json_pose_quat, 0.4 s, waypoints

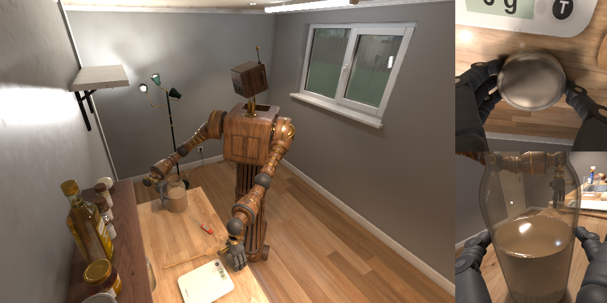R 465 -368 123, 18 98 0, 98 -18 -1, 112, tips 0 -64 145, 23 103 129, 0 66 146, -23 103 129. L 716 110 19, 0 0 -100, -64 -77 0, 85, tips 0 52 144, 23 -45 147, 0 -51 146, -23 -45 147. Camera 1375 310 1034, -82 -29 -50, -33 94 -1
{"right": {"position": [0.465, -0.368, 0.123], "rotation": [0.455, -0.544, -0.452, -0.542], "gripper": 0.112, "thumb": [0.000, -0.064, 0.145], "index": [0.023, 0.103, 0.129], "middle": [0.000, 0.066, 0.146], "ring": [-0.023, 0.103, 0.129]}, "left": {"position": [0.716, 0.110, 0.019], "rotation": [0.002, 0.940, -0.342, 0.000], "gripper": 0.085, "thumb": [0.000, 0.052, 0.144], "index": [0.023, -0.045, 0.147], "middle": [0.000, -0.051, 0.146], "ring": [-0.023, -0.045, 0.147]}}

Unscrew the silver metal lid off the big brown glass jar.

{"right": {"position": [0.466, -0.437, 0.166], "rotation": [0.460, -0.566, -0.461, -0.505], "gripper": 0.105, "thumb": [0.000, -0.054, 0.145], "index": [0.023, 0.102, 0.130], "middle": [0.000, 0.068, 0.146]}, "left": {"position": [0.716, 0.109, 0.024], "gripper": 0.105, "thumb": [0.000, 0.062, 0.145], "index": [0.023, -0.059, 0.147], "middle": [0.000, -0.061, 0.146], "ring": [-0.023, -0.059, 0.147]}}
